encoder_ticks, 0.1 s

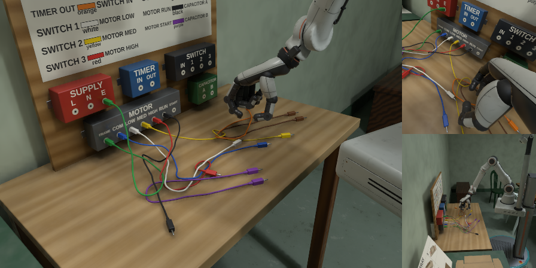R joints 3 30 123 77 39 -121, 548 137 59, -16 24 -96, 82 58 1, 17, tips 24 40 155, 24 94 157, 9 61 106, -14 57 94, -30 55 85. Torso joints 576. Base. Camera -189 637 497, 79 -37 -48, -44 -90 -4
2077,2394,3448,2920,2497,670,17,24,40,155,24,94,157,9,61,106,-14,57,94,-30,55,85,576,0,0,2048

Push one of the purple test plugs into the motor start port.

2071,2397,3424,2796,2550,688,13,24,41,155,25,90,157,9,62,106,-14,57,94,-30,56,84,576,0,0,2048
